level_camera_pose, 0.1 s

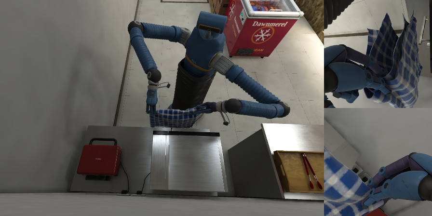R -63 899 458, -10 94 -32, -8 -33 -94, 0, tips 15 28 144, 25 43 143, 9 44 144, -10 42 138. L 207 893 449, -96 22 -19, -2 -71 -71, 0, tips 15 -37 144, 23 -50 141, 2 -44 141, -10 -35 58. Camera 2267, 0 88 48, 100 0 0
R484725364490594468492467406000t500500500i500500500m500500500r500500500 L552723362404522481498429429000t500500500i500500500m500500500r500500500

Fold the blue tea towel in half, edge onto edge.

Rt502534495i492483489m497488493r500500499 Lt503469493i497512494m503513492
